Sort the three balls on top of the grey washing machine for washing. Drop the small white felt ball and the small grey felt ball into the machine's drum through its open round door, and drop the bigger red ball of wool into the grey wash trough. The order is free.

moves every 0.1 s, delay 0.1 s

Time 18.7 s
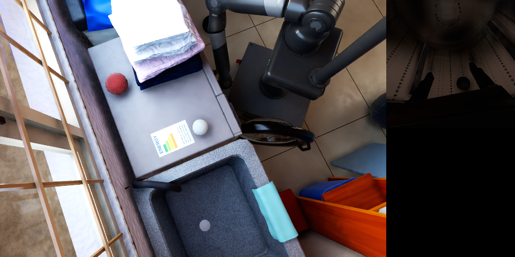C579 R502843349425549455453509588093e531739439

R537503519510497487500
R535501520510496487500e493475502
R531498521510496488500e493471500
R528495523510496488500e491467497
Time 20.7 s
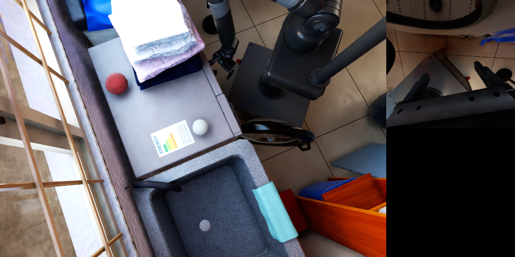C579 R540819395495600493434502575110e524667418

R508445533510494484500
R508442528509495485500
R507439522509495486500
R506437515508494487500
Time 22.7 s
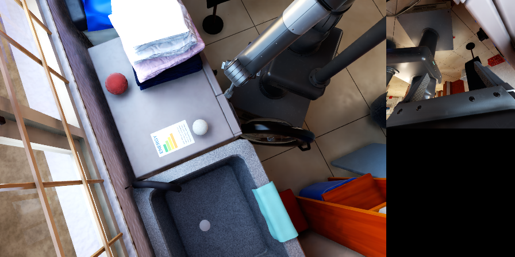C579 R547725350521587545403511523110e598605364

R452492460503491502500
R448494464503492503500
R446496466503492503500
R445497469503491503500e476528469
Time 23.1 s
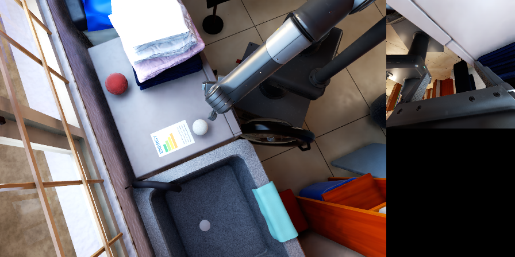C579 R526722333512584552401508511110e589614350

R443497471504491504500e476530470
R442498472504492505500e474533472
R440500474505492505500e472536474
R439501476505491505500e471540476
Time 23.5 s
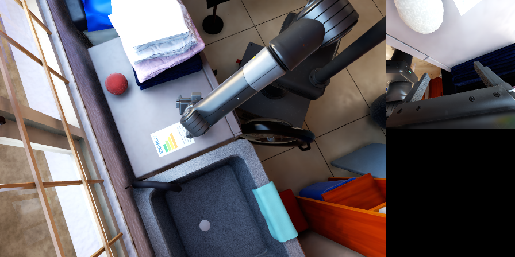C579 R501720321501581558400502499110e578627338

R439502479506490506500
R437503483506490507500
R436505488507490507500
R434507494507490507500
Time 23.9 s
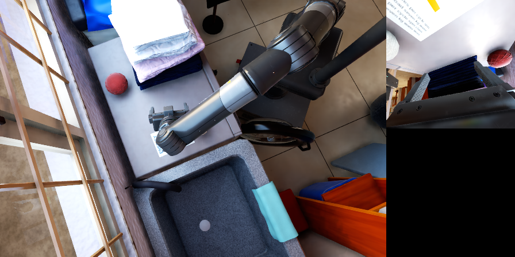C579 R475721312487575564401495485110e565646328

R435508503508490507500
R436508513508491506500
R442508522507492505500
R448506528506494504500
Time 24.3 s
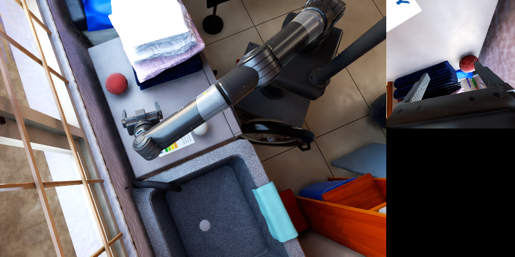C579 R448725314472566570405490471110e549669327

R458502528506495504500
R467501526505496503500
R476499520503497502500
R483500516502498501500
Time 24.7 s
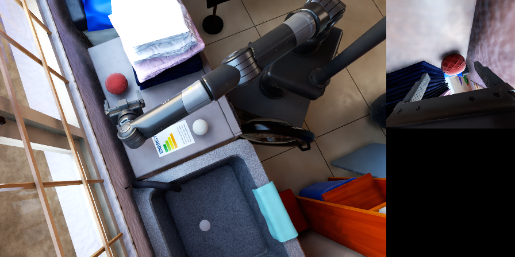C579 R431726326465559573407489464110e539683333

R491500508
hold
hold
hold
R495507512
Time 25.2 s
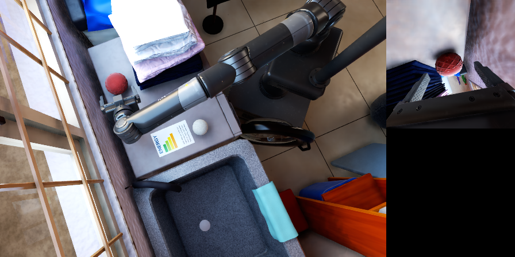C579 R428726329464558573408489463110e536686336

R491514523500501499500
R489518527500501498500
R490518524500501498460
R492515521500501499460
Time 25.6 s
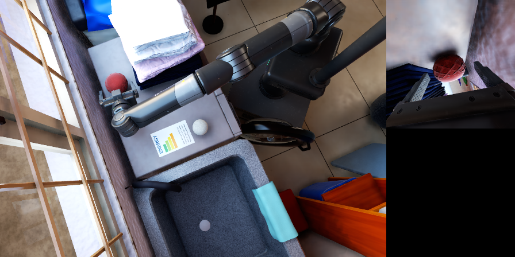C579 R425731336465558573407490464110e535686338

R494511516500501500460
R497506508500500500500
R499502503500500500464
hold
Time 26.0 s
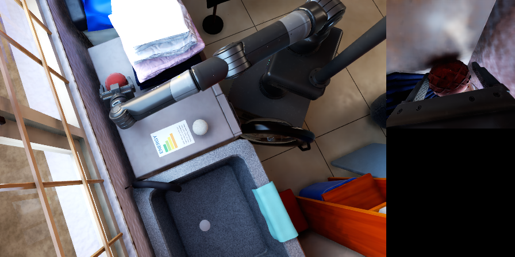C579 R422736343467559574407491465096e533687341

R500500500500500500490
R500500500500500500490
R500500500500500500490
R500500500500500500490
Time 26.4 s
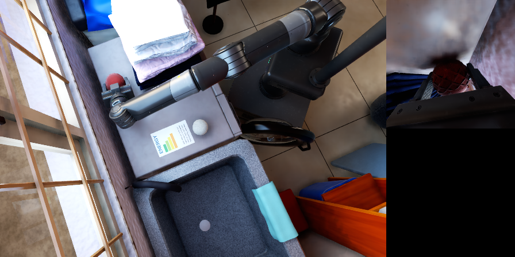C579 R422736343466559574407491465079e533687341

R500500500500500500490
R501500500500500500490
R501500500500500500490
R500500500
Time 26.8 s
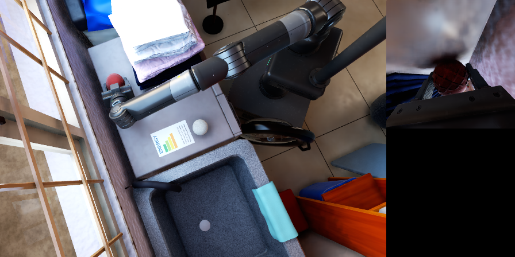C579 R422736343466559574407491465072e533687341

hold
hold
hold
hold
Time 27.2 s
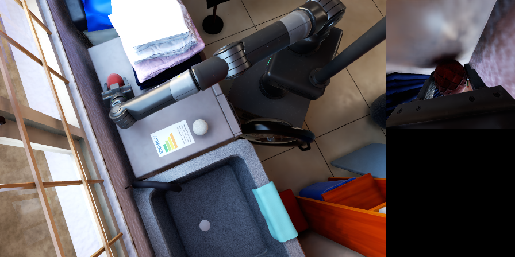C579 R422736343466559574407491465066e533687341

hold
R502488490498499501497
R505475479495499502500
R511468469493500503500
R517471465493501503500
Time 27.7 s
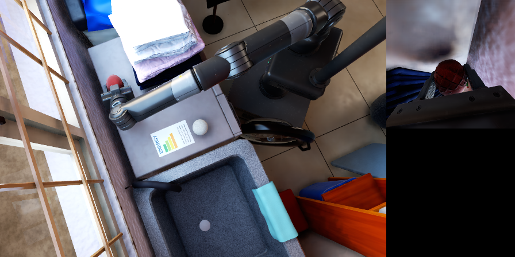C579 R423731339465561571407488464066e534684340

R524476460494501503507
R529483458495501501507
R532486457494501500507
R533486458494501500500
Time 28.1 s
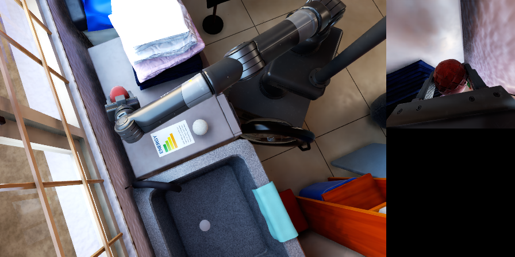C579 R433721322463566566407481467068e541675334

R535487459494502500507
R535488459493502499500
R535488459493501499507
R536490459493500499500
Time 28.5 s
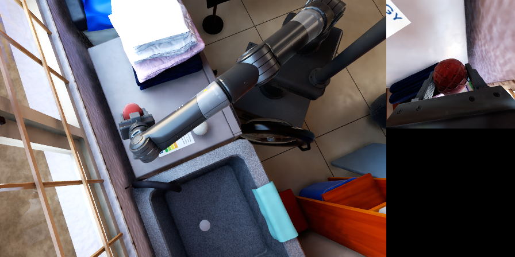C579 R447715304465572560407478471070e549668328

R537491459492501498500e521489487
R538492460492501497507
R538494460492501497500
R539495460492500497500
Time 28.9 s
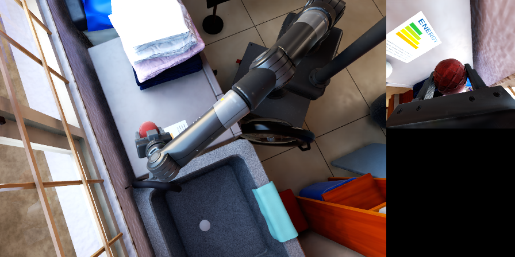C579 R463712286467579552406477474068e558663322

R540497460492500497500
R540498460493501497507
R540500461492501497500
R541503462492500496507
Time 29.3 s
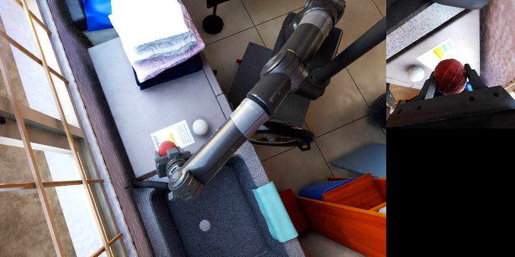C579 R480710268471586542405478477066e565661318

R541506462492500496500
R540511463493501495507
R540516464493501495500
R539522466494501495507
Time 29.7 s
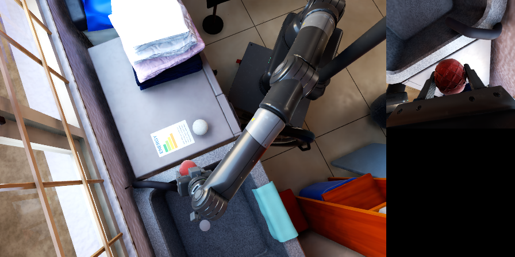C579 R498713251476592532404482481064e571662314

R536529469494501495500
R531537474495502494507
R526542479497502494500
R521548484498502495500
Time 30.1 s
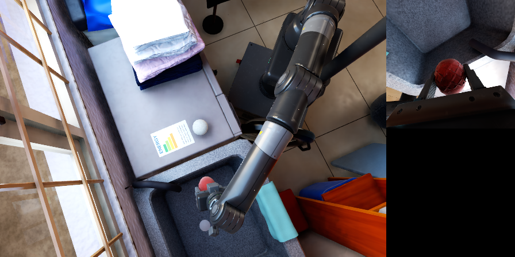C579 R513725238484595525402487484062e575667309

R517550490499502495507
R514551494500502495500
R511548498500502495500
R509543500500502496507
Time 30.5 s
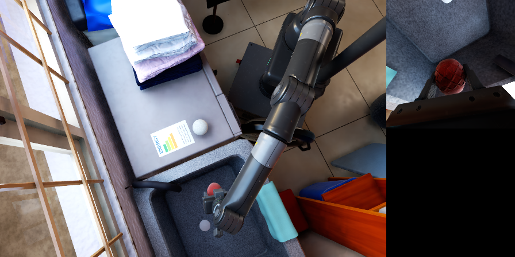C579 R521747233492597524401495487060e575678305

R507535501501502497500
R506527501501501497536
R503514501
hold
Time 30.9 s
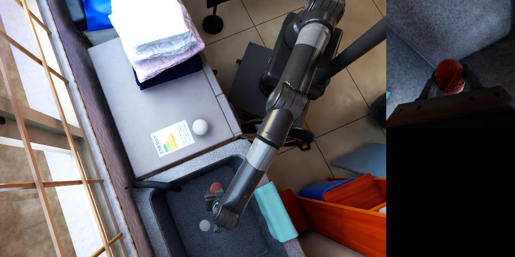C579 R525763233498597525401500490059e574686304

R500499500
hold
R500500500
hold
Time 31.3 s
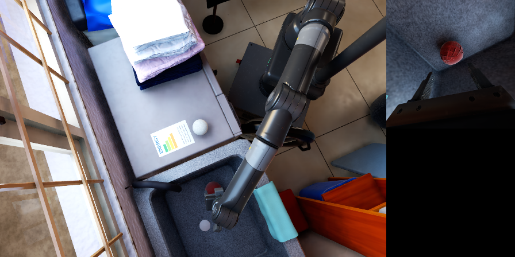C579 R525764233498597525401501490086e574687304

hold
hold
hold
hold
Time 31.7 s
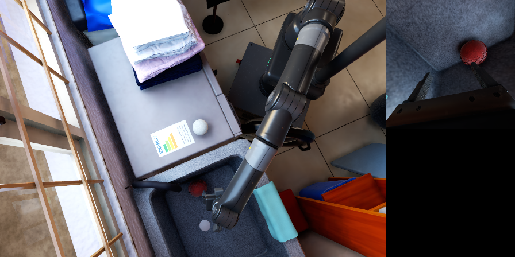C579 R525764233498597525401501490096e574687304

hold
hold
hold
hold
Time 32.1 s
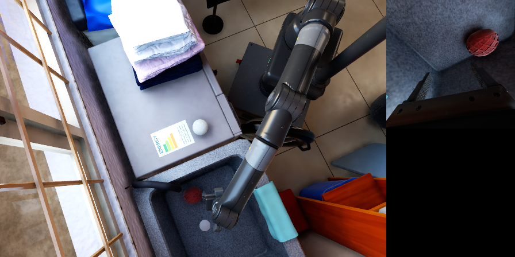C579 R525764233498597525401501489096e574687304

hold
hold
hold
hold
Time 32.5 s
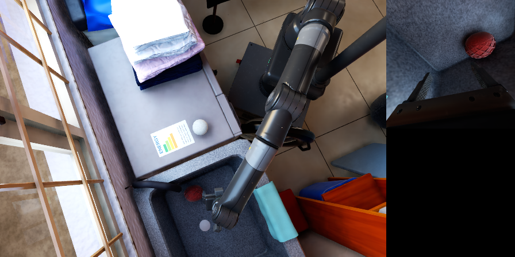C579 R525764233498597525401501489096e574687304

hold
hold
R499489501501496501492
R497477501503490501500
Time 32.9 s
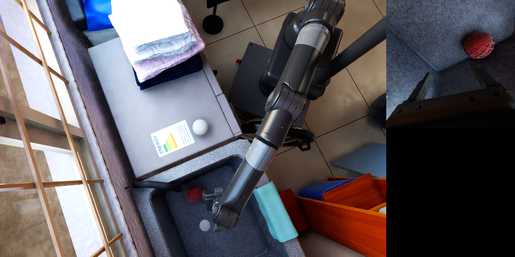C579 R525764233498597525401501489096e574687304

R497468501504486501500
R496466503506484501500
R497462504506483501500
R497461506506483500500
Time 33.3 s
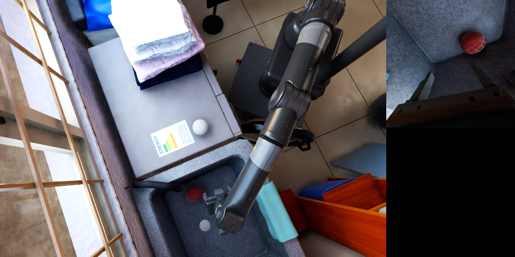C579 R523752234491595530404500471088e575683304

R497459508506483498500
R497460510506484496500
R497461514506484495500
R496461519507485493500
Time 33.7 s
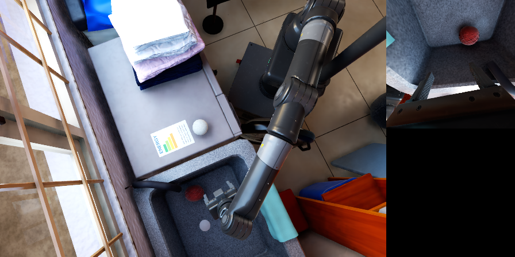C579 R522735237486593535415506448088e577675305

R494463525506486490500
R492467530504488488500e495469516
R492470534503489486500
R492476537501491484500
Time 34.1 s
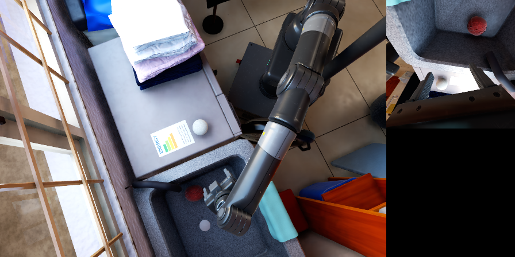C579 R520719247490591539430522432088e576662311

R492482539499494483500
R492487538498495483500
R491492536496497483500
R490497535494499483500
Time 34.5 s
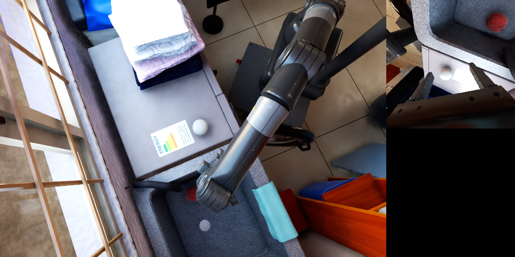C579 R516711264509592539445537425088e570649322

R489502533493500483500
R488506530492501483500
R487509528491502484500
R487511526491503484500
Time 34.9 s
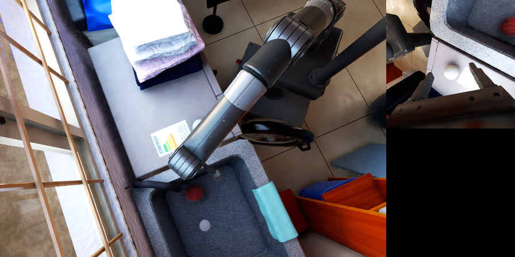C579 R512712278531590529456541420088e560644334

R486514523490504485500
R485516521490505485500
R486517519490504486500
R486517518490504488500
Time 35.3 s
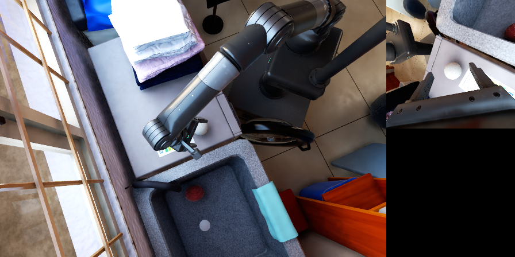C579 R506718288553584514461538416088e549647344

R488514515492504490500
R490512512493504492500
R493510508495502494500
R494506507496502495500
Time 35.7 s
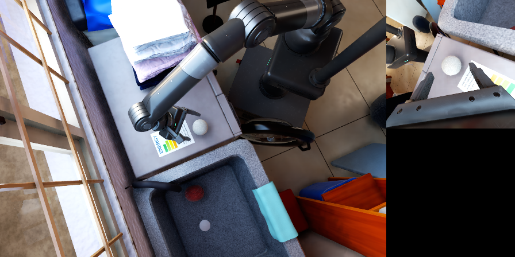C579 R501724295565576500462533414088e540652352

R497503503
hold
hold
hold
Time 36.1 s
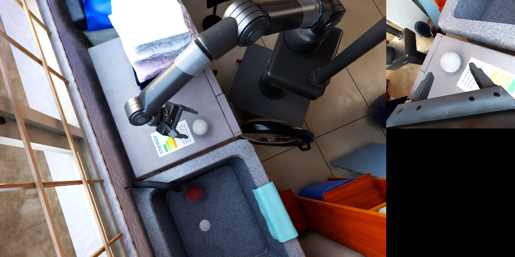C579 R499726297569573496462532413088e537655354

R502498499501501505500
R504496498502502511500e518474498
R506494497502502515500e525466498
R506495499502503516500
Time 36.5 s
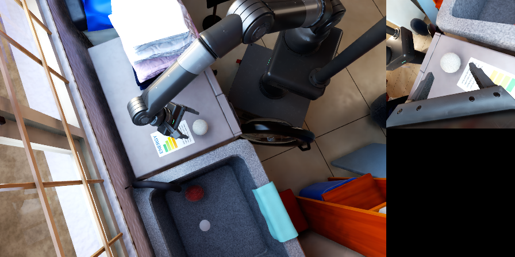C579 R500725296563578496458530414088e541649354

R506495499502503517500
R506496499502503516500
R506498499502502515500
R505499501502502514500
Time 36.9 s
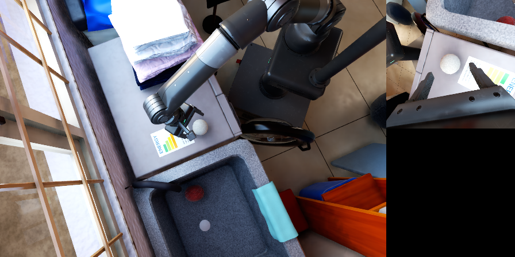C579 R503724295543590496448521417088e552635354

R506498500501502513500
R504496500501502513500
R504495500501502512500
R504494501501502511500
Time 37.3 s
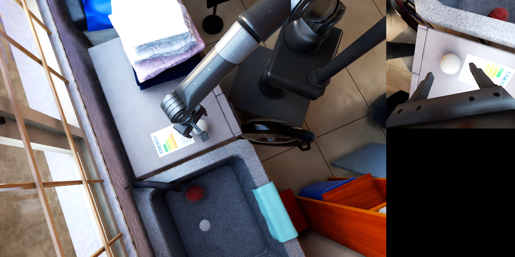C579 R505723295523597497442512419088e562626355

R504496501501501510500
R503500500500501508500
R503511500500501506500
R503522500500501504500
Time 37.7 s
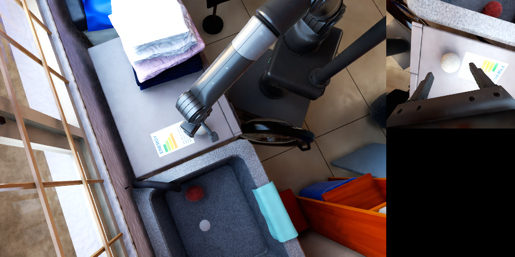C579 R506722295509600498439504421088e570620356

R503529500e498506490
R502532500500500500463
R502528499
R502522500
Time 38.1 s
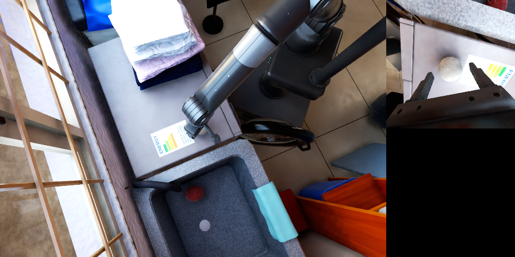C579 R507733295506600498439502421088e569623353

R501512500
hold
hold
R500499500500500500476
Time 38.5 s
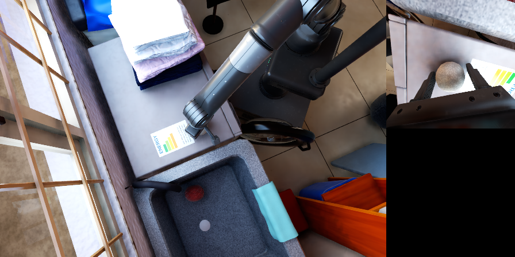C579 R508739295506600498439502421070e567625351

hold
hold
R500500500
hold
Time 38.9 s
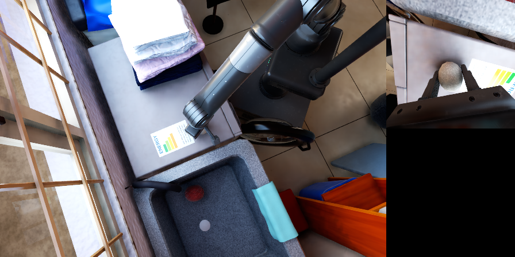C579 R508739295506600498439502421049e567625351

hold
R501484501500502500500
R504468504501505500500
R512459511501507499497
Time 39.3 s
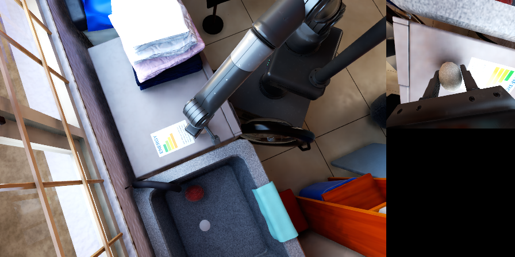C579 R508734296506600498437502423047e568624352

R521461519502509498500
R530468527503510497500
R536478533504509496500
R539487538505509496500
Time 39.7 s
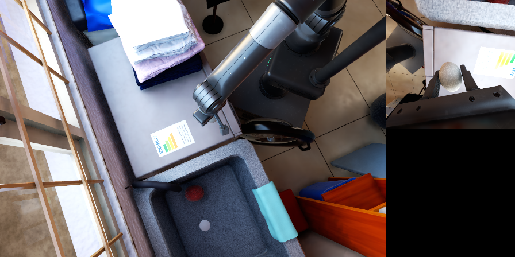C579 R518720305508600500427506432047e578614361

R539493541505509496500
R538498542505509496500e528484521
R536501544506509496500
R533504546506508496500
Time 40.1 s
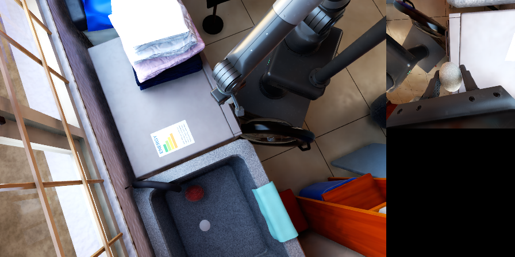C579 R535717322514599505419514443046e591605371

R530506548506508496500
R527508549506509496500
R524510551506509496500
R519512552506509496500
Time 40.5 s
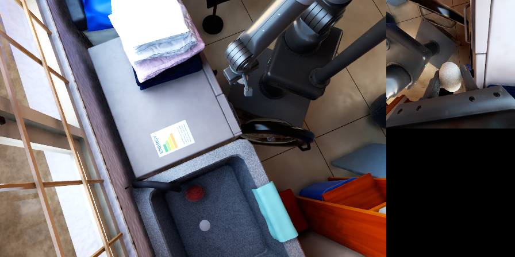C579 R548720343520597511413523456046e600601380

R516512553506509497500
R511514553506509496500
R506516553506509496500
R500518552506510496500
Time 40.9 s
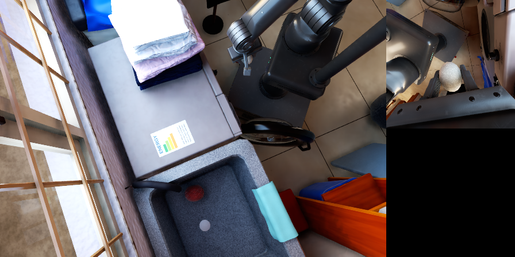C579 R554726366528595515410531470046e603600386

R497520550506510497500
R494523549506509497500e474507492
R492526547505509498500
R492530545505509498500
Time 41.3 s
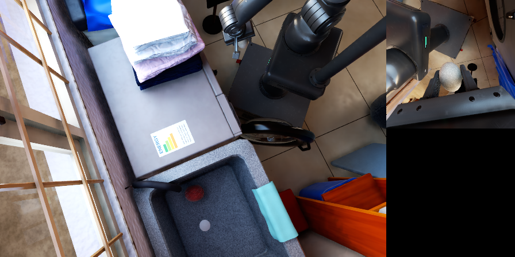C579 R552736387535592518408537486046e595602386

R493534543504509499500
R494538538504508500500
R496542534504508501500
R496546528503508503500
